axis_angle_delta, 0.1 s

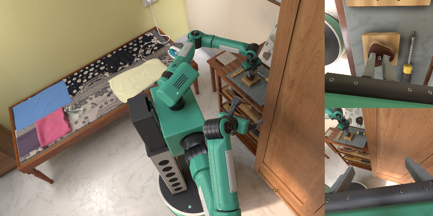R 284 -246 549, 68 39 -62, 61 -78 17, 110. L 600 321 92, 0 0 -100, 100 8 0, 15. Base. Camera 25 -734 1391, -4 62 -78, 95 -23 -23

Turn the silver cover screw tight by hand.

right position: 0.0 0.0 0.0
left position: 0.0 0.0 0.0; rotation: 0.00 0.00 1.00 17.1
base: 0.0 0.0 0.0
